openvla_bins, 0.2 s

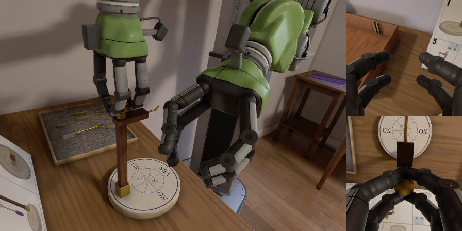R -93 -18 386, -10 86 49, 68 42 -60, 0, tips 19 -3 146, 18 6 146, -18 5 146, -18 -5 146. L 21 52 253, -53 77 -36, -82 -35 45, 36, tips 18 26 146, 18 -26 147, -18 -26 147, -18 26 147. Camera 430, 10 -86 -49

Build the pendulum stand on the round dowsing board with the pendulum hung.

128 127 128 121 192 165 0 128 128 128 128 128 128 128 128 128 128 128 128 128 128 128 128 128 128 73 128 128 128 128 128 128 128 128 128 128 128 128
